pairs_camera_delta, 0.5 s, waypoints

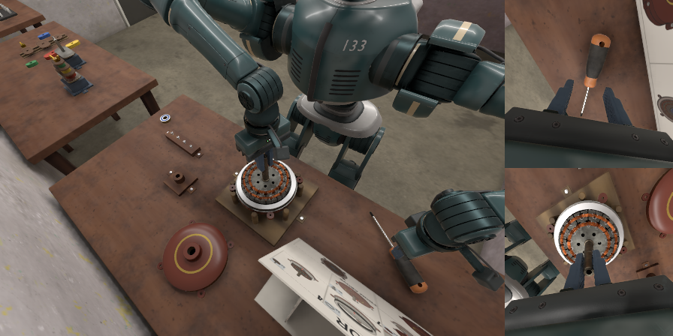R 30 -12 561, 8 57 82, -81 51 -28, 15. L 347 179 509, 19 52 83, -95 32 2, 50. Base. Camera 623, -8 -57 -82

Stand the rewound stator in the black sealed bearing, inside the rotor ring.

R: position x=+1 y=+2 z=+5 rotation rx=-0.1 ry=+0.0 rz=+0.0 grip=-15 | L: position x=+0 y=-1 z=+0 rotation rx=+0.0 ry=+0.0 rz=+0.0 | base forward=+0 left=+0 turn_left=+0.0
